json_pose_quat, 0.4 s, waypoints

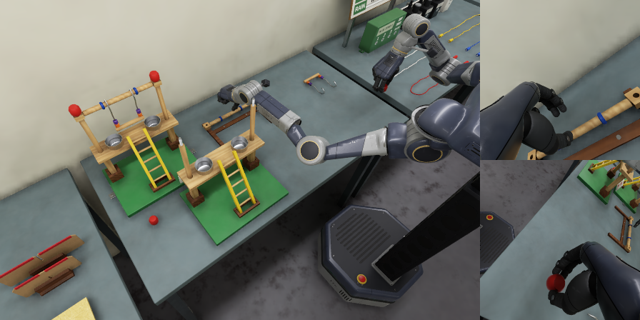R 384 -122 159, 0 -24 -97, 0 97 -24, 23, tips 14 26 124, 23 64 125, 6 64 125, -10 43 56, -22 42 51. L 745 384 77, 21 0 -98, -98 -1 -21, 32, tips 15 -23 125, 24 -70 126, 6 -70 125, -10 -40 66, -22 -39 60. Base. Camera -29 901 951, 48 -35 -81, -60 -80 -1
{"right": {"position": [0.384, -0.122, 0.159], "rotation": [0.001, -0.001, -0.993, 0.121], "gripper": 0.023, "thumb": [0.014, 0.026, 0.124], "index": [0.023, 0.064, 0.125], "middle": [0.006, 0.064, 0.125], "ring": [-0.010, 0.043, 0.056], "little": [-0.022, 0.042, 0.051]}, "left": {"position": [0.745, 0.384, 0.077], "rotation": [0.073, -0.705, 0.701, -0.073], "gripper": 0.032, "thumb": [0.015, -0.023, 0.125], "index": [0.024, -0.070, 0.126], "middle": [0.006, -0.070, 0.125], "ring": [-0.010, -0.040, 0.066], "little": [-0.022, -0.039, 0.060]}, "base": [0.000, 0.000, 0.000]}

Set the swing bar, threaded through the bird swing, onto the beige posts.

{"right": {"position": [0.385, -0.122, 0.159], "gripper": 0.008, "thumb": [0.015, 0.038, 0.121], "index": [0.023, 0.059, 0.124], "middle": [0.006, 0.057, 0.122], "ring": [-0.010, 0.042, 0.056], "little": [-0.021, 0.042, 0.051]}, "left": {"position": [0.745, 0.383, 0.040], "rotation": [0.073, -0.705, 0.701, -0.074], "gripper": 0.026, "thumb": [0.015, -0.029, 0.125], "index": [0.024, -0.065, 0.126], "middle": [0.006, -0.066, 0.125], "little": [-0.021, -0.039, 0.059]}}
